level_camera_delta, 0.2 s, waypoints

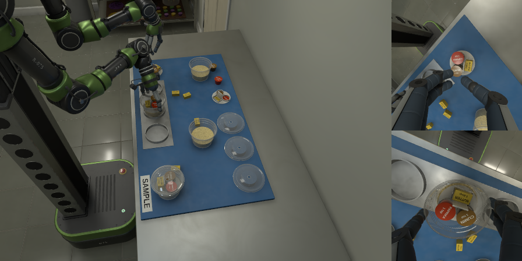R -176 894 888, 0 100 2, -58 -1 81, 109, tips 0 -63 146, 12 63 147, -12 64 147. L -197 846 1186, -15 97 -20, 59 25 77, 14, tips 0 16 145, 12 -15 147, -12 -15 147. Base. Camera 985, 1 78 63, 100 -2 0

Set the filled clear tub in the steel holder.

R500500500500500500509t500496500i500505500m500505500 L501552500500500500499t500500500i500500500 B499501500
